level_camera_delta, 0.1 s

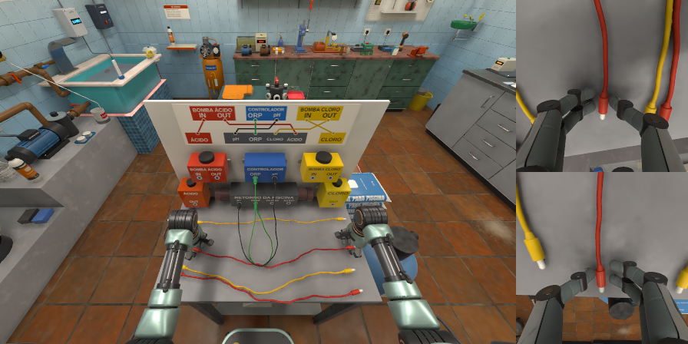R 366 746 306, 7 100 1, -10 -1 99, 19, tips 0 -18 145, 12 18 146, -12 17 146. L -242 745 296, -6 100 3, -32 1 -95, 18, tips 0 18 145, 12 -18 146, -12 -16 147. Base. Head 0 46. Camera 763, 0 72 70, 100 0 0

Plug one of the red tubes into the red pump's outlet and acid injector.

R500504497499500500493t500504500i500497500m500496500 L500504497499500501491t500495500i500504500m500505500 B500500500
